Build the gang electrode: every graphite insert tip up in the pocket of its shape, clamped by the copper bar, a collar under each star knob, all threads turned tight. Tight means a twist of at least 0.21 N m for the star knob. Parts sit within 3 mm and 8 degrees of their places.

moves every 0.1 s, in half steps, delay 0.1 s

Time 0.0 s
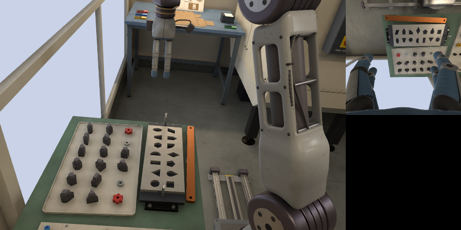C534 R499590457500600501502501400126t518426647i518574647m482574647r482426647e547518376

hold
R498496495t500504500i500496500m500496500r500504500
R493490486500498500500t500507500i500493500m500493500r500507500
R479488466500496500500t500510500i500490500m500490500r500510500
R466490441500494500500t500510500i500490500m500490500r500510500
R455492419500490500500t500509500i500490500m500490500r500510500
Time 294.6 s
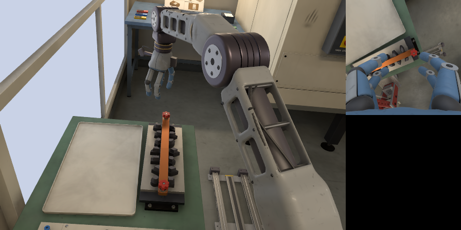C534 R499621469499600501540500592069t518457645i518543645m482543645r482457645e537553383

hold
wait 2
R500502500
hold
R499502502
hold
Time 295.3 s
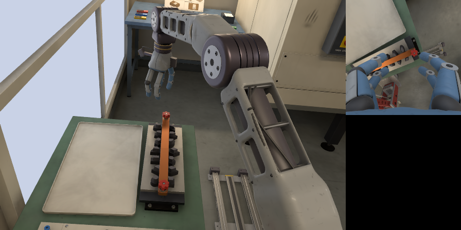C534 R499621469499600500540500592070t519457645i518543645m482543645r482457645e537554383

hold
hold
hold
hold
hold
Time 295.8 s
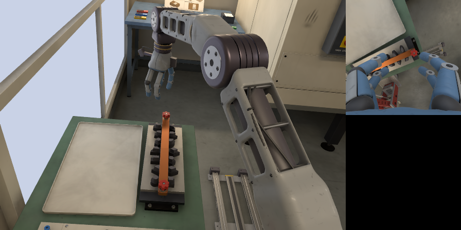C534 R499622470499600500540500592070t519457645i518543645m482543645r482457645e537554383

hold
hold
hold
hold
hold
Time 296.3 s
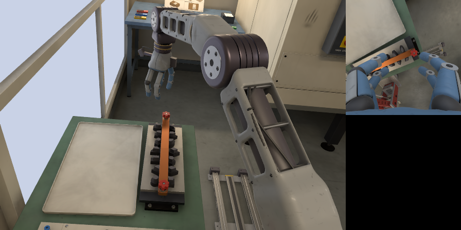C534 R499622470499600500540500592070t519457645i518543645m482543645r482457645e537554383

done
